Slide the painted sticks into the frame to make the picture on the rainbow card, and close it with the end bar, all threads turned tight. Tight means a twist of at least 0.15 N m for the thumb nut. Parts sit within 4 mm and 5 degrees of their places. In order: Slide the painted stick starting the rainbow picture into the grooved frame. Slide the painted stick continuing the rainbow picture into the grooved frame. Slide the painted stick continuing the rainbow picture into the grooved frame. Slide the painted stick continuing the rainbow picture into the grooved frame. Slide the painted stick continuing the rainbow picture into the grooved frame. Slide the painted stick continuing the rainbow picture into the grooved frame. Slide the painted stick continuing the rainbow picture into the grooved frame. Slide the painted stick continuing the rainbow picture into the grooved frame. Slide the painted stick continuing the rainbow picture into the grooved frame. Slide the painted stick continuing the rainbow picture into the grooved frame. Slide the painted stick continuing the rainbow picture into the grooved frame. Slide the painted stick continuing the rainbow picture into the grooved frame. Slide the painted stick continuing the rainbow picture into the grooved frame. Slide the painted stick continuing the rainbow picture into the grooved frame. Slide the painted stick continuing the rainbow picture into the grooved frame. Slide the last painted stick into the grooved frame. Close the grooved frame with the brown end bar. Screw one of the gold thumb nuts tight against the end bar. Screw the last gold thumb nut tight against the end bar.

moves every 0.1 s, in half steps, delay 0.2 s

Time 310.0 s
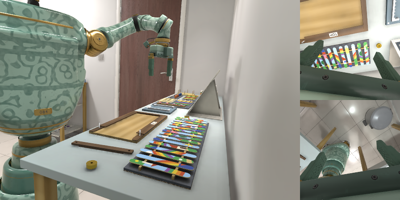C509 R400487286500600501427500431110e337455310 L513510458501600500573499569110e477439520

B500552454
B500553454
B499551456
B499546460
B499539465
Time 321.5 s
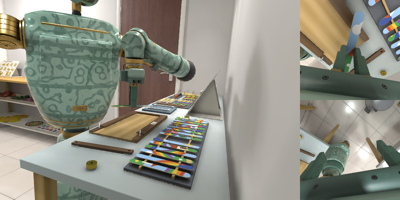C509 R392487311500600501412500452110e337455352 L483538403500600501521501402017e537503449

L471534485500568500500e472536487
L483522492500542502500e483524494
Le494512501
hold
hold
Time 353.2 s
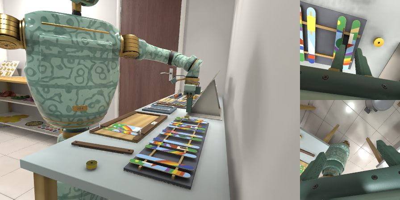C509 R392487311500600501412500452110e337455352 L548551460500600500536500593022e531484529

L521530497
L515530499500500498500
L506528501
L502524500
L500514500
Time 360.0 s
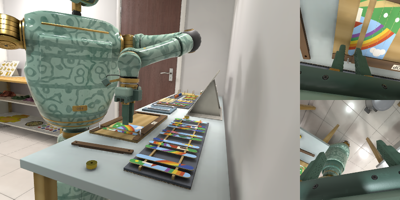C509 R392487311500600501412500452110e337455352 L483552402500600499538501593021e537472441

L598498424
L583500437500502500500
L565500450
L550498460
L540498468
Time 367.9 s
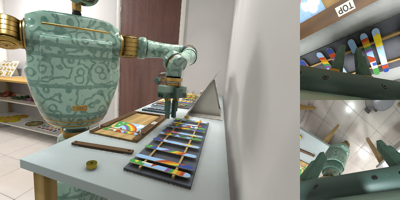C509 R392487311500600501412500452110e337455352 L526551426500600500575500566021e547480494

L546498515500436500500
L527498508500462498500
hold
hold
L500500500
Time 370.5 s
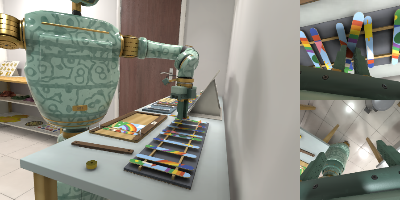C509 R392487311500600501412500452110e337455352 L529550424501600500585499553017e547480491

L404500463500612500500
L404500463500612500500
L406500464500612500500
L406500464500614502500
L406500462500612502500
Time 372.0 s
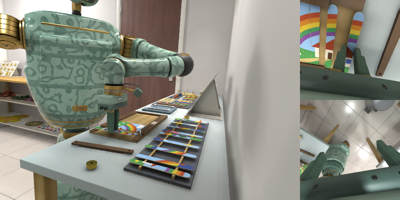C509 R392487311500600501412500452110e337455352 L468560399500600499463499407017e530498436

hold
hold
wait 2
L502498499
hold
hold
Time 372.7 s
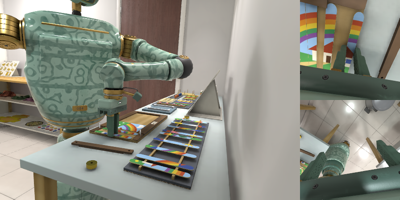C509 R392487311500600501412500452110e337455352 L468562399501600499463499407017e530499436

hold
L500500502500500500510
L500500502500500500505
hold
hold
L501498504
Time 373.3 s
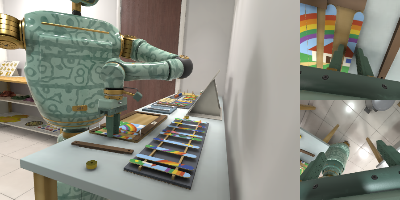C509 R392487311500600501412500452110e337455352 L469562399501600499463499407022e530499436

L503498513
L509500525
L514500536
L515500541
L513500540
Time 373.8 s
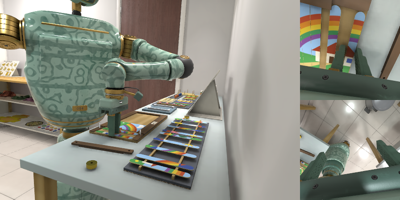C509 R392487311500600501412500452110e337455352 L470562401501600499463499407022e531499438

L511500531
L506498520
L504486509
L504462499
L514448477
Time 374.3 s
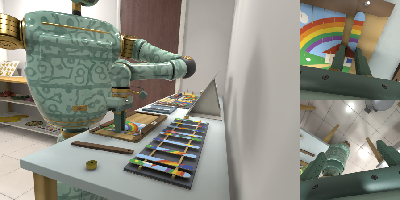C509 R392487311500600501412500452110e337455352 L473562410501600499463499407022e536499445

L529452445502502500500
L544468416
L553484397
L557492390
L559496389498502500500
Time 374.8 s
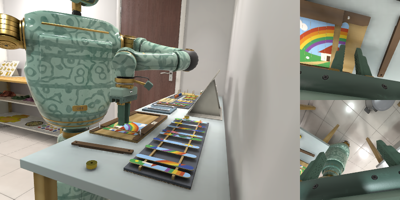C509 R392487311500600501412500452110e337455352 L479552399500600500463500407022e537491442

L559498389
L559498389
L559498389498502500500
L556498392499502498500
L549498407
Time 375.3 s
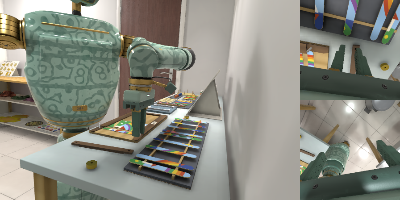C509 R392487311500600501412500452110e337455352 L495551368500600500462500408022e528491430

L541498423
L533500440
L526500451498502500500
L518500465
hold
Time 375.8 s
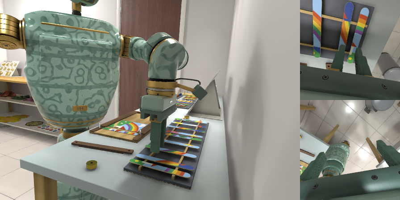C509 R392487311500600501412500452110e337455352 L506551347500600501461501408022e514491418

hold
L500500500
hold
hold
L492514506
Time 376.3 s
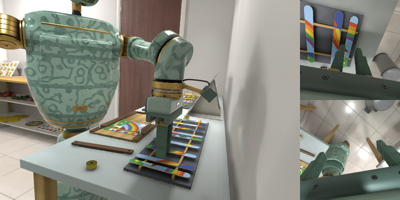C509 R392487311500600501412500452110e337455352 L508551344500600500460500408022e512491416

L489528512
L491534510500498498500
L495530505
L495528503
L498524501
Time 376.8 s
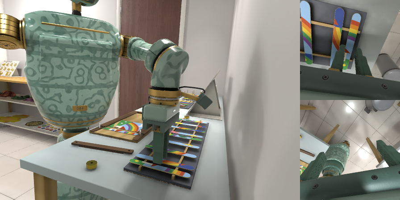C509 R392487311500600501412500452110e337455352 L507556345501600500461501408022e512494417

L500514502
hold
hold
L500498500
hold
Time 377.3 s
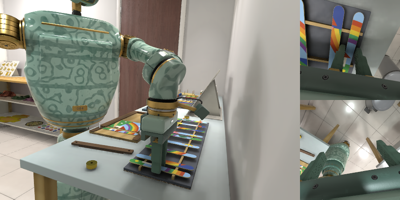C509 R392487311500600501412500452110e337455352 L506561345501600501461501408022e511496417

hold
L500498502498500500492
hold
L500500502500500500500
hold
L500494500500500500495
L497472503
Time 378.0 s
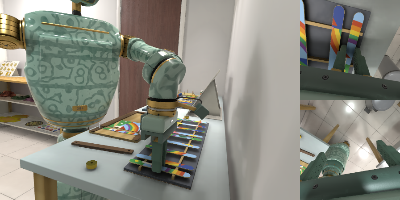C509 R392487311500600501412500452110e337455352 L506561346501600500461500408017e511496417

L491448512
L472444541
L450456573501498502500
L434478599501498502500
L427492610
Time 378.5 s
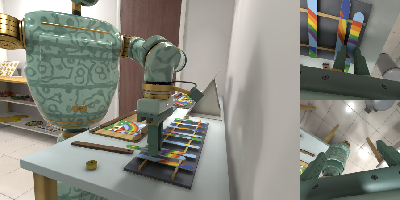C509 R392487311500600501412500452110e337455352 L501551353501600499462499408017e520492423

L422500613e541490543
L422502613504498501500
L422502613
L425504612
L431516601
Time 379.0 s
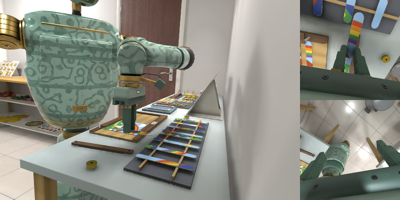C509 R392487311500600501412500452110e337455352 L483550378501600499463499407017e530490432

L441532585501498502500
L461544554
L481546526
L493540511
L497532503
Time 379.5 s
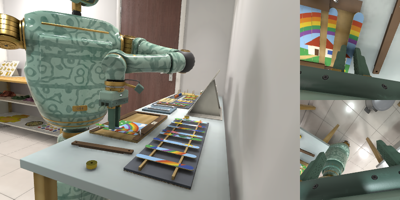C509 R392487311500600501412500452110e337455352 L469558398500600499464499407017e531495435

L498518501
hold
hold
hold
L500498500498500500510
L500498500498500500505
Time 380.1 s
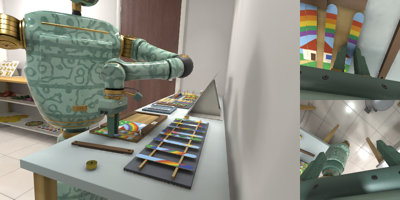C509 R392487311500600501412500452110e337455352 L469562399500600499464499407017e530498436

hold
hold
L503500505
L505500514
L509500525
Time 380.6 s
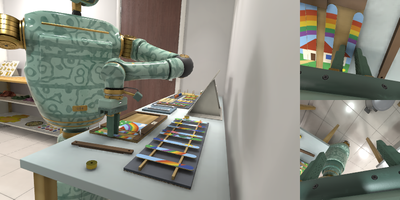C509 R392487311500600501412500452110e337455352 L469562399500600498464499407022e531498436

L512498536
L513498540
L514500538
L512500529
L508500520
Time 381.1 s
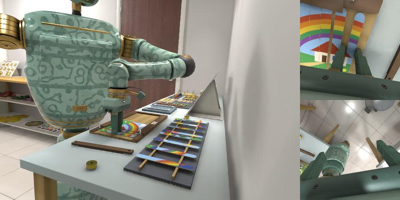C509 R392487311500600501412500452110e337455352 L472562406500600498464498407022e535498443

L504486511502486500500
L505462503502458500500
L517450498500432500500
L534454494500412500500e518460519
L549468491502400500500
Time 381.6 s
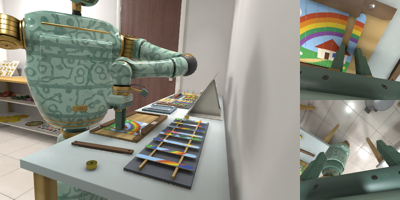C509 R392487311500600501412500452110e337455352 L474557410500600499482499402022e538492445

L559482487502396500500
L563492486502396500500
L562496488500396500500
L562498488500398500500
L562498488500398500500
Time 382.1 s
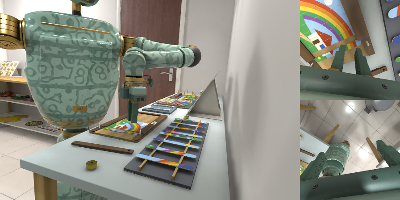C509 R392487311500600501412500452110e337455352 L488552407500600499567499426022e543485454

L562498488500396500500
L562498488500396500500
L562498488500398500500
L562498488500398500500
L563498486500398500500
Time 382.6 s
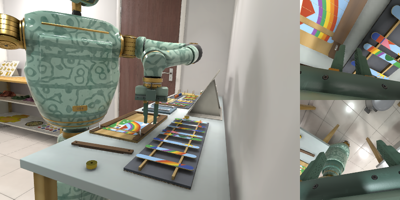C509 R392487311500600501412500452110e337455352 L503551404500600499600500501022e545482461

L560498487500402500500
L556498490500408500500
L549498491500418500500
L537498492500440500500
L517500496500470500500
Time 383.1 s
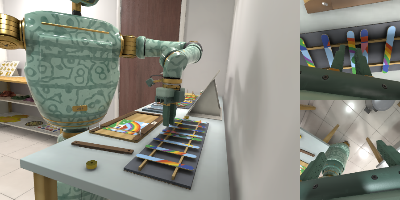C509 R392487311500600501412500452110e337455352 L520551400500600500555500583022e547479466

hold
hold
hold
hold
hold
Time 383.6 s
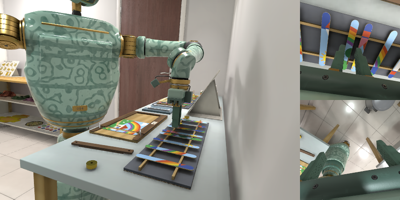C509 R392487311500600501412500452110e337455352 L524551399500600500537500593022e547479466

L498498501
hold
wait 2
L511512496
L520524492500500498500
L518532492
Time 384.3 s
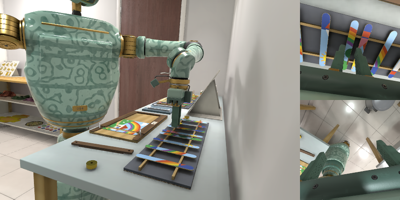C509 R392487311500600501412500452110e337455352 L524551399500600500538500593022e547479466

L514532493
L507528497
L502522500
L500514502
hold
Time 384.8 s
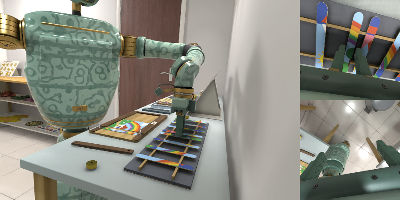C509 R392487311500600501412500452110e337455352 L528558398501600500538500593022e546482464

hold
hold
L498498500500500500492
hold
hold
hold
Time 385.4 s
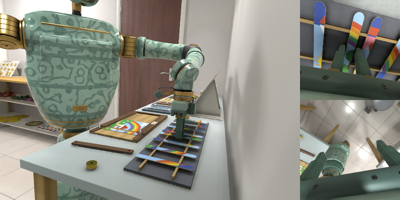C509 R392487311500600501412500452110e337455352 L527560398501600500538500593017e546483464

L498484501500514500495
L494458501500540500500
L479444501500570500500
L454452504500594500500
L436468503500608500500
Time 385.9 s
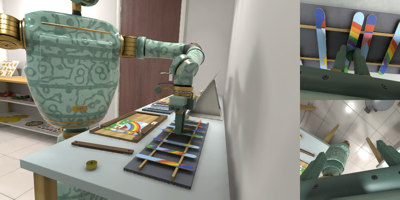C509 R392487311500600501412500452110e337455352 L525553398501600500561500579017e546481465

L425486503500612500500
L421496502502612500500
L419500502500612500500
L419500502500612500500
L421500504500610500500
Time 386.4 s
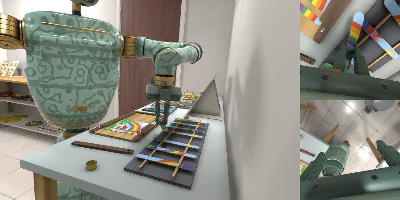C509 R392487311500600501412500452110e337455352 L509549398501600500600499501017e545482461

L421500502500610500500
L421500502500612500500
L421500502500612500500
L421502502500612500500
L423508503500612500500
